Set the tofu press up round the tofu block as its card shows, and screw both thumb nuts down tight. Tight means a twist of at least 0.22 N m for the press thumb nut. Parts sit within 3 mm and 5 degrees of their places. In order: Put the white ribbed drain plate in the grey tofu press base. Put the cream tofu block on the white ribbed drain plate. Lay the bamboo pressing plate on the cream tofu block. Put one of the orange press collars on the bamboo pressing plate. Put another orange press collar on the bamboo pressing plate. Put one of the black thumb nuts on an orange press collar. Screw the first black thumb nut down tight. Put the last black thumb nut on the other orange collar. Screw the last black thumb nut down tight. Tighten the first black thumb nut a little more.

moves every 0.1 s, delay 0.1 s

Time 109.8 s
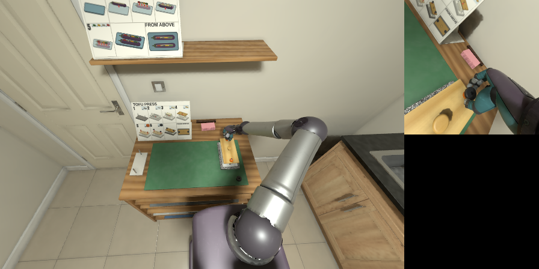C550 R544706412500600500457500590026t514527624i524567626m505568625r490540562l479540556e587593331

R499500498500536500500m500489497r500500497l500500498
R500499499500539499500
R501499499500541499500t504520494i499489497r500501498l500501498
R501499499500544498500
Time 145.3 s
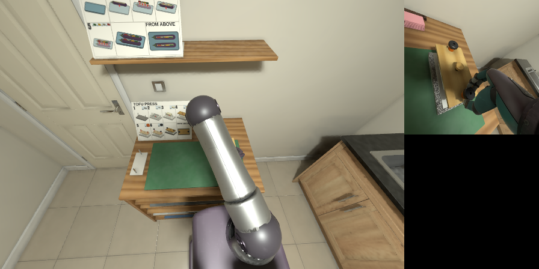C550 R548705370500600499572501570026t516525624i524567625m506565625r490540560l479540554e501572330

R499499500501548500500t500518495i499492498m499493498r500501498l500501498
R499499500501550499500t501520494i498491497m499492497l500501498e434588462
R500499501500557499500t502521494i498490497m499491496r499501498
R501499500500564499500r499501499l500501499
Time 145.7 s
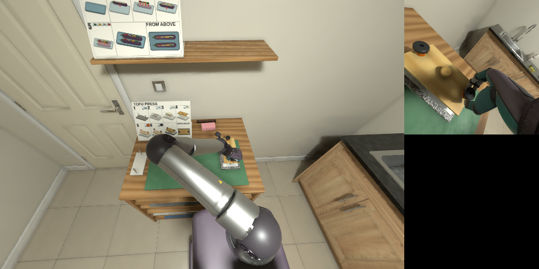C550 R548705370499600500598501518025t514526624i524567625m506565625r490541557l479541552e470598316

R502499500499569499500e516536526
R502499500499572500500r500502499
R503498500499573500500
R503498499499574500500
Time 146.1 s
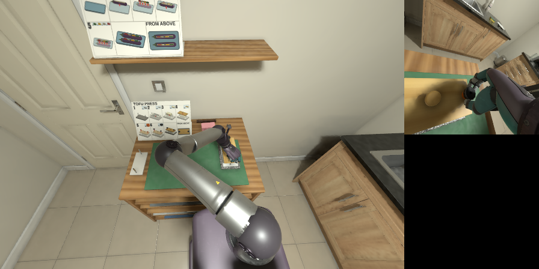C550 R548704370500600501580501439025t514526624i524568625m505566625r490543556l478542551e471613321

R503498499499573500500
R503499499499573501500
R503498499500573501500
R503498498500574501500
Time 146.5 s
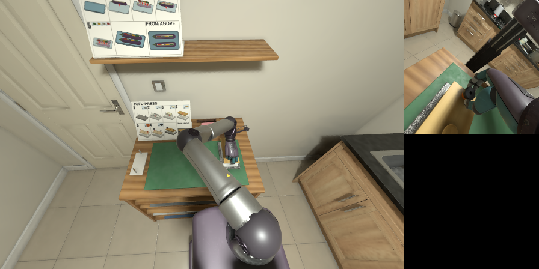C550 R547704370501600500504500400025t514526624i524567625m505565625r490543556l478542551e488615336

R503498498500574501500
R504498498500574501500
R503498498500574501500
R503498498500574501500
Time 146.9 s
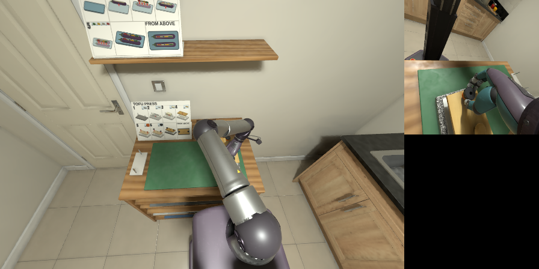C550 R547704370501600500425501434025t513526624i524567625m505565625r490543556l478542551e504610344

R503498497500574501500e514476502
R502498497500574501500t505520494m500490497
R502498497500574501500
R502498497500574500500
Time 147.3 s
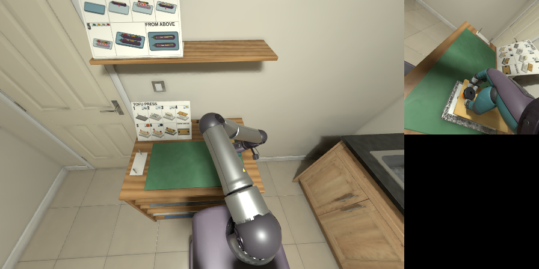C550 R547705370500600500401500516025t513526624i524567625m505565625r490543556l478542551e509603345

R501498497500574500500e485470486
R501498497500574500500
R501498497500574500500e470472477
R501498497500574500500
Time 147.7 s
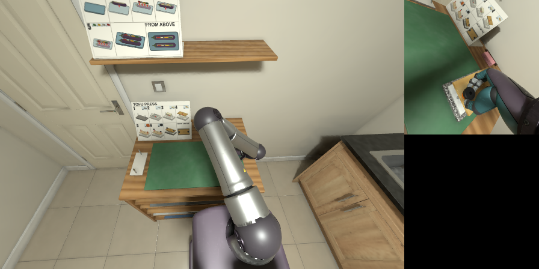C550 R548705370500600500450500586025t515525624i524567625m505565625r490543556l478542551e505593342

R500498497500574500500e459475467
R500498498500574500500
R500498498500574500500
R500498498500574500500
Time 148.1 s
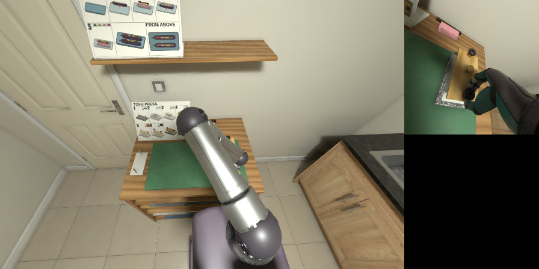C550 R548705371500600501535499594026t515524624i523566625m505564625r490543556l478542551e493584332

R500498498499574500500i499492498m500493497
R500498498499574501500e475512484
R500498498499574501500
R500498499499574500500
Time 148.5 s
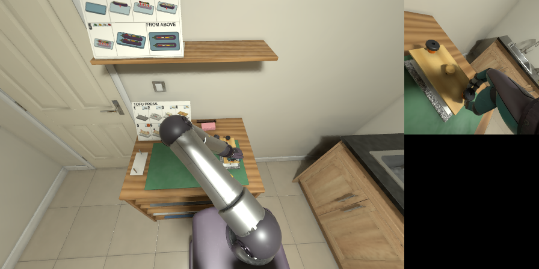C550 R549705370499600501595500532026t514524624i523566625m505564625r490543556l478542551e482584323

R500498499499574500500e509526520
R500498499499574500500
R501498499499574501500t506522494
R501498499499574501500
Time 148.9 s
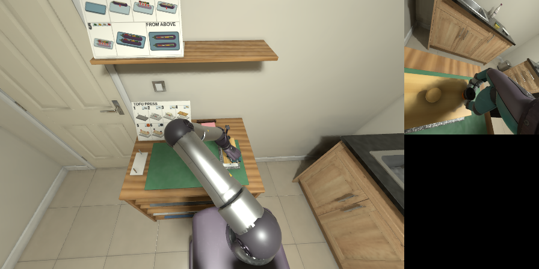C550 R548705370500600501585501447026t513525624i524566625m505565625r490543556l478542551e483593328

R502498499499573501500
R503498499499573501500
R503497499499574502500
R503497499499568502500
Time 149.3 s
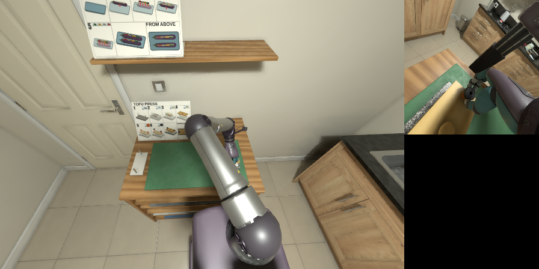C550 R548705370501600501513501401025t513526624i524567625m505566626r490543556l478542551e497599339

R503497498499547502500t506520494i499489497m500490496
hold
hold
hold
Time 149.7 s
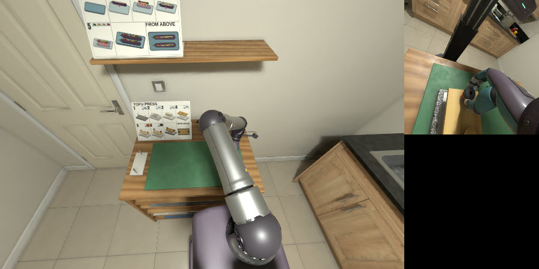C550 R547705370500600500463500407025t514526624i524567625m506566626r490543556l478542551e510599345

Rt506519495i498490497
R503498498t503509498i499495499m500495499
Rt499500500i500501500m500501500
R503498498500497500500t500498500i500502500m500502500
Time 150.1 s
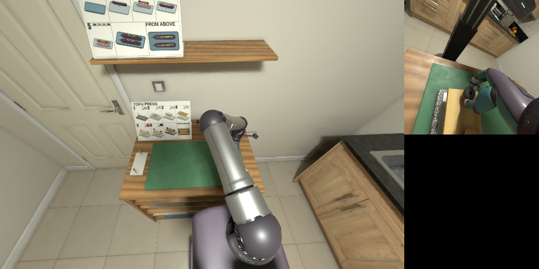C550 R547705370500600500462500407026t514525624i524568626m506566626r490543556l478542551e510599345

R503499497500491500500t500496500i500504500m500504500
R502499497500473500500t501494500i500505500m500507500r500498502l500499502
R501499498500453500500t501496500m500507499r500499504l501497503
R500499499499440500500m501503499r500497504l501498505
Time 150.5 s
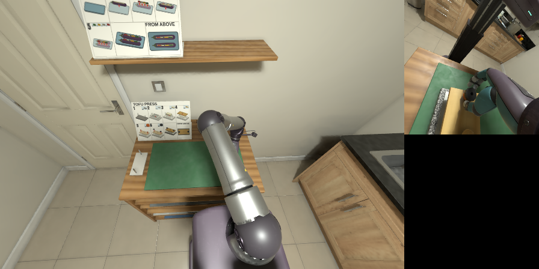C550 R548705370500600501480501402037t514520624i524573626m506573626r490542557l478541552e508599344

R500499499499434500500r500499505l500499503e453497476
R500499498499433500500r500500504l500500502
R500498498500433499500r500500504l500500502
R501498498500433499500r500500502
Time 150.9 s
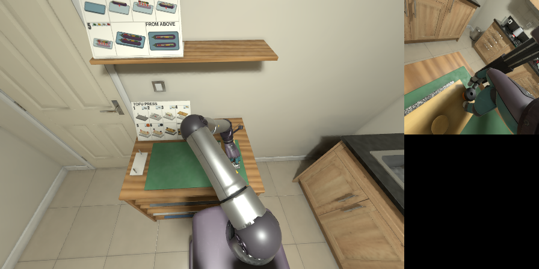C550 R548705370499600501555501416040t515519624i524574626m507574625r490541563l478539556e494597337

R501498499500437499500r500500502l501500502
R500499499499455499500
Rl500500502
R501500498500492499500r500500501
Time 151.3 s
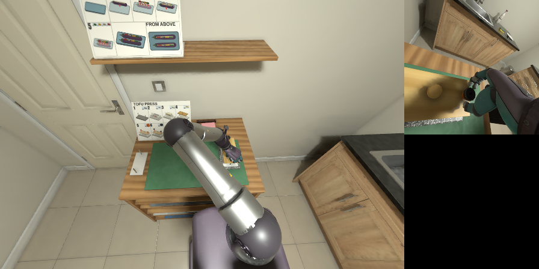C550 R548705370500600500595500468040t515519624i524574626m507574625r490541565l479539559e482591327

Rl500500501
hold
hold
Rt500506500i500494499m500495500
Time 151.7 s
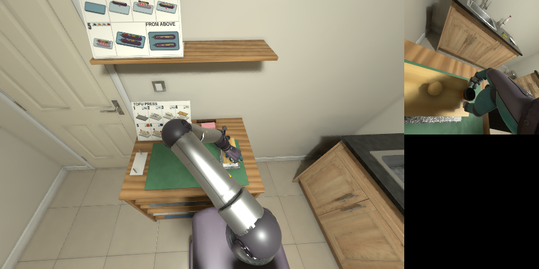C550 R548705370500600500596500472040t515519624i524574626m507574625r490540566l479539560e481591326

Rt500511500m500489500
Ri500495500
Rt500498500i500496500m500495500
Rm500501500
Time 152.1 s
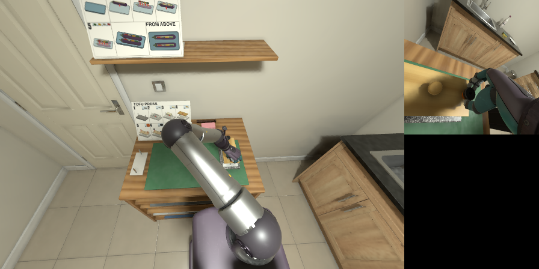C550 R548705370500600500596500471028t514524625i524569625m507567626r490540566l479539560e481591326

Rt501508498m500496498
Rt502524494i498492498m499490496r500500497l500500498
Rt503531491i498488497m499486495l501500497
R501499499500504501500t503528491i498487496r500500497
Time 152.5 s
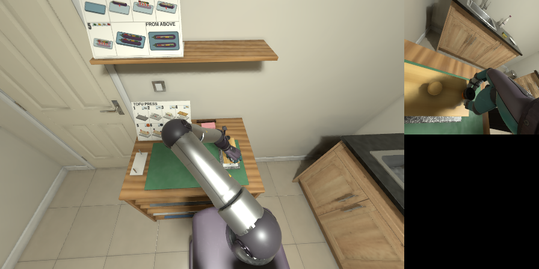C550 R548705370500600500596500471026t515525624i524567625m506566625r490541565l478539559e481591326

R502499499500521501500t503526491i498488496r500500497l501501497
R502499499500541501500t503524492m500488495r500500497
R502499499500555500500t502523493i498490497r500500497l500500498
R502499499500560500500t503525492i498489497r500500497l500500498
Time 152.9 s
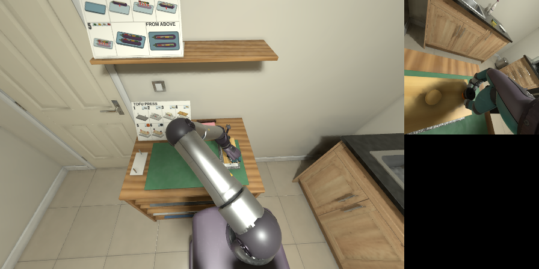C550 R548705370500600500583500445025t514525624i524566625m507565625r490540561l479540555e484593329

R501499499500562500500t504527491m499487495l500500498
R501499499500562501500t506528490i498488496m499486494r500501497l500501498
R501499499500558501500t507527491l500501498
R501499499500554501500t508526492i498489497m499487495
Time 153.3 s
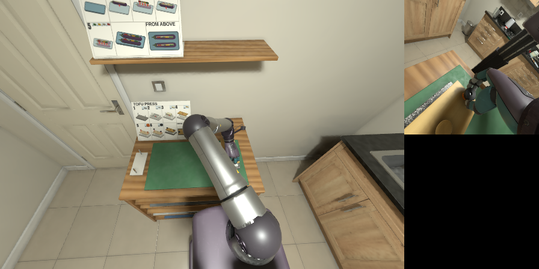C550 R548705370501600501525500403025t511526624i524566625m507566625r490541558l479540552e496598338

R501499499500551501500t509526492i498490497r499501499l500501499
R501499499500548501500t510525493
R501499499500534501500t512524493i498491498r500501499
Ri498492498r500501499
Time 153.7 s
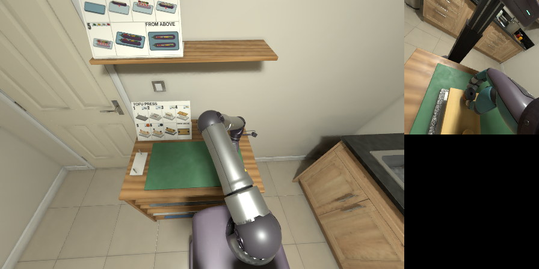C550 R548705370501600500466500406025t508526624i524565625m507567625r490542556l478541551e508599344

Rt514523494m499487495
Rt515522494
Ri499493498
Rt512516496i499495498m499491496
Rt504506499i499498499m500497499
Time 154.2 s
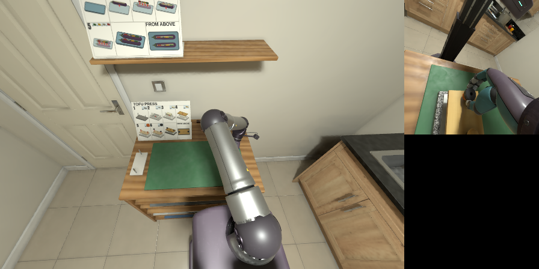C550 R548705370500600500458500409025t509526624i524565625m507567625r490543556l478542551e511598345

Rt499499500i500501500m500501500
Rt500497500i500503500m500503500
Rt500495500i500505500m500505500
R501499499t504491500i500510500m500509499r500500503l500499504
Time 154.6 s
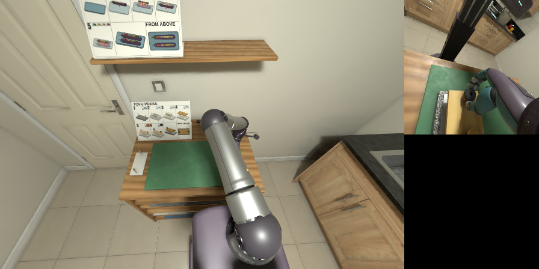C550 R548705370500600500458500409031t508523624i524568625m507570626r490543556l478542551e511598345

Rt505494501i500507501m500506500r500499504l500499503
Rt505498500r500498507l501498506
R500498499t503501500r500499504
R500490500t502501500r500501503l500500503
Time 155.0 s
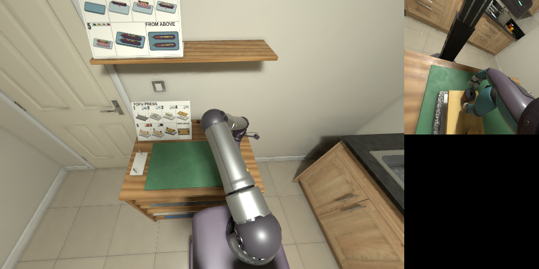C550 R548705370500600500457500410044t513517624i524576626m507576625r490541562l478539556e511598345

R501482502500498500500r500500502l500500502e496492497
R501477510500485500500r500500502e491495496
R500479518500469500500
R499486525500452500500r500499501
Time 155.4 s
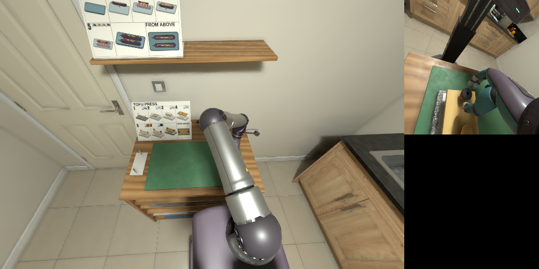C550 R548699372500600500466500406044t514517624i524576626m507576625r490541565l478539559e510596344

R498494528500442500500r500499501
R499499527500437500500
R499501526500435500500
R499501524500434499500
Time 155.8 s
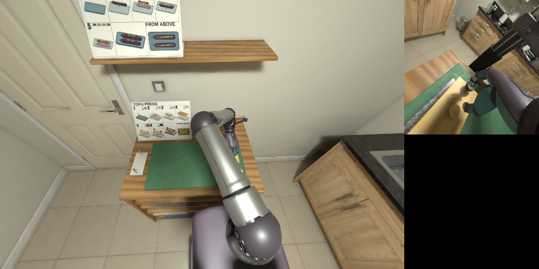C550 R548697381499600500533500406044t514517624i524576626m507576625r490540566l478539559e502597341

R499501523501433499500e462495477
R499501521501433499500e466489476
R500500521500434499500e474484477
R500500521500434499500e484479481
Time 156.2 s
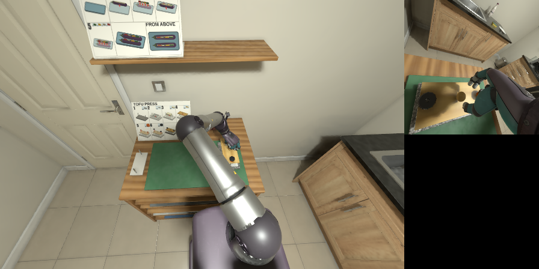C550 R547697390499600500591501459044t514517624i524576626m507576625r490540566l478539559e490595334

R500501521501434500500
R499501521501433500500
R499501522501434500500
R499501523501434500500
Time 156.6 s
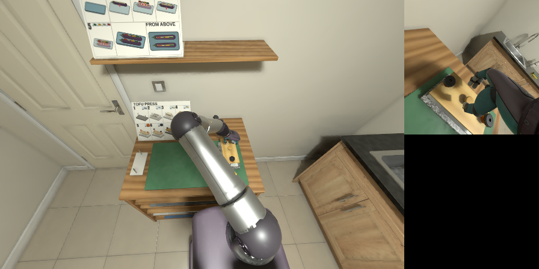C550 R547698398500600499593501537044t514517624i524576626m507576625r490540566l478539559e488587330

R500501524501435500500
R500502524501440501500
R500503523502446501500
R500506519502457501500
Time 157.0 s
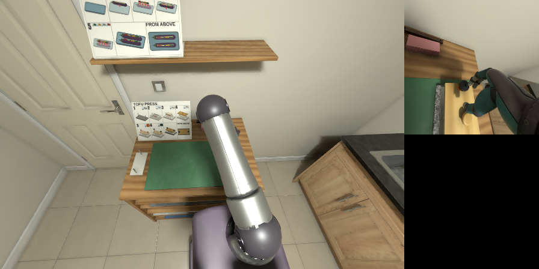C550 R546699407501600498542501591044t514517624i524576626m507576625r490540566l478539559e509576335

R500508514502467501500
R500510508501480502500
R500511504501490502500e526510507
R500509501
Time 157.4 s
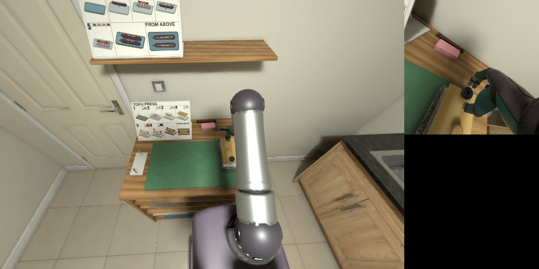C550 R546702412501600500506500600044t514517624i524576626m507576625r490540566l478539559e534574340

R500507500
hold
hold
hold
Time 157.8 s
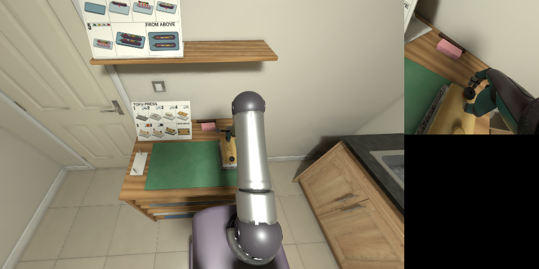C550 R546705412500600500505500600044t514517624i524576626m507576625r490540566l478539559e536577341

hold
Rt501512500i500487500m500488500
hold
Rt500510500i500492500m499494500
Rt500501500i499495499m499498499
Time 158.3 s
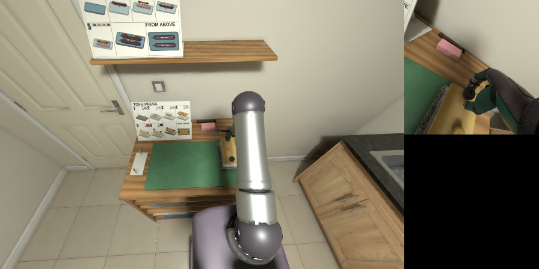C550 R546705412500600500505500600028t515525625i525568626m507569626r490540566l478539559e536577341

Rt501513496i498490497m499493497r500500499l501500499
Rt502524492i497484495m500487495r500500497l501500497
R500500498500510500500t502527490i498483494m500486494
R501500498500528500500t502525491m500488495r500500497l501500497
R501500498499545499500t502524492i497484495r500500497
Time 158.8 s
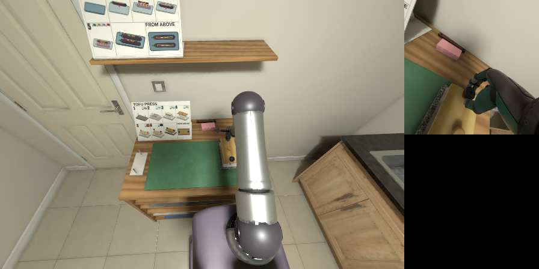C550 R545705412499600500507500600025t515527624i524567626m506567625r490540563l479539557e534577341

R501499498500558499500t504524492l500500498
R501499498500565499500t506524492r500500497l500500498e407544484
R501499498500569499500t506523493i497486496l500500498
R502499498500571499500m499489496r500501497l500501498
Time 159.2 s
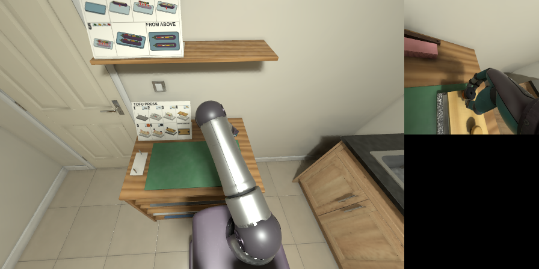C550 R546705412499600500563501577025t512527624i525566626m507567625r490540560l479539554e504586338

R502499498500571499500t507522493
R501499498500569499500t507522493i497487496l500501499
R501499498499563500500t507521494m500491497r499501499l500501499
R501499497499557500500t508521494i497488497
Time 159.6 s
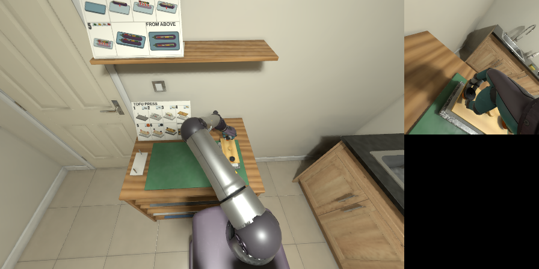C550 R546705412500600501600500504025t512526624i525566626m506567625r490541557l479540552e494603338

R501499497499553500500t510520494i497489497r500501499l500501499
R501499497499548500500r500502499
R501498496499534501500t512519495
Rt514519495m499491497
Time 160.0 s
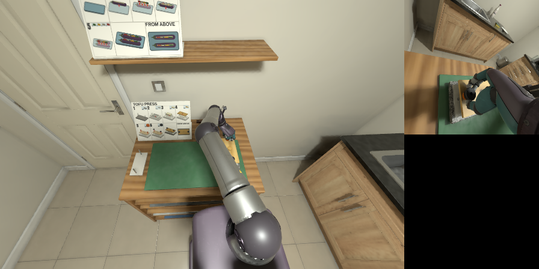C550 R546705412501600500582499442025t509526624i524566626m507567625r490542556l478542551e507616346

Rm499494498
Rt515518495
hold
Rm500495498
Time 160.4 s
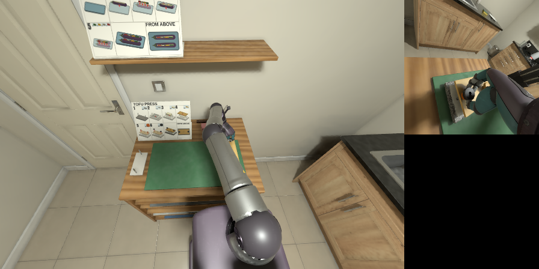C550 R545705412500600500573500431024t509526624i524566626m506565625r490543556l478542551e513619348

hold
R502498500
hold
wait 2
R502498500501511500500
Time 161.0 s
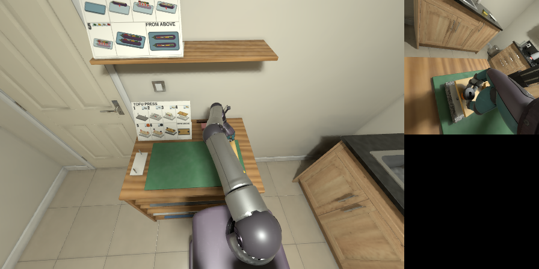C550 R546705412500600499573500431024t509526624i524566626m506565625r490543556l478542551e513620348

R502498500501519500500
R503498500501519500500
hold
hold
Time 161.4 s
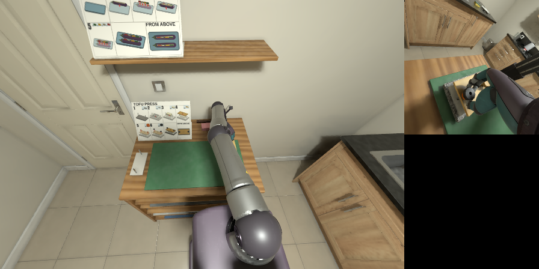C550 R546705412500600500562500421024t508527623i524566626m506566625r490543556l478542551e520624349

hold
Ri497488496
Rt512514497i498491497m500495498
Rt505505499i499497499m500498499
Rt501499500i500501500m500501500
